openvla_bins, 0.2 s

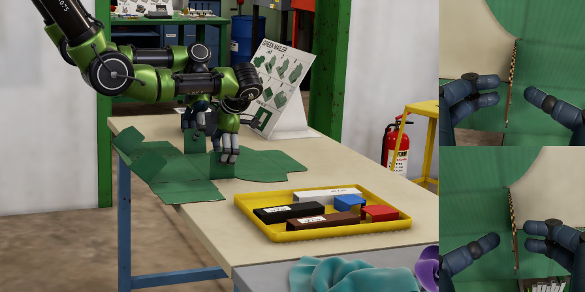R 2 42 1878, -16 96 22, 33 26 -91, 26, tips 0 -22 129, 12 21 131, -12 21 130. L -77 -20 2096, -16 96 21, 33 26 -91, 26, tips 0 22 129, 12 -21 130, -12 -21 131. Base. Camera 1384, 3 -96 -26

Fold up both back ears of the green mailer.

128 128 128 128 128 128 54 128 128 128 128 128 128 128 128 128 128 129 128 128 128 128 54 128 128 128 128 128 128 128 128 128 128 128 128
